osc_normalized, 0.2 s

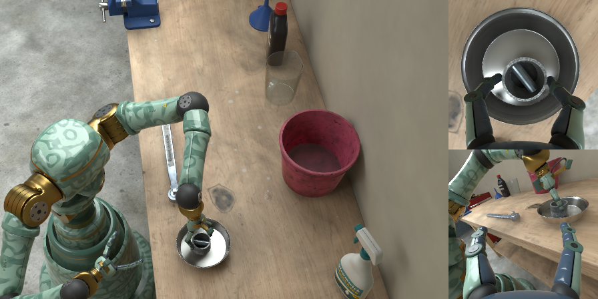R 341 -99 112, 13 99 -7, 96 -14 -25, 83, tips 0 -50 96, 0 49 97. L 465 56 51, 31 -8 -95, -26 -97 0, 52, tips 0 33 96, 0 -30 97. Camera 895 -532 1567, -30 47 -83, 82 58 3

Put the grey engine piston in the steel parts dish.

[0.000, 0.000, 0.000, 0.000, 0.000, 0.000, -1.00, 0.000, 0.000, 0.000, 0.000, 0.000, 0.000, 0.000, 0.000, 0.000, 0.000, 0.000, 0.000, -0.63, 0.000, 0.015, 0.001, 0.000, -0.024, 0.000]
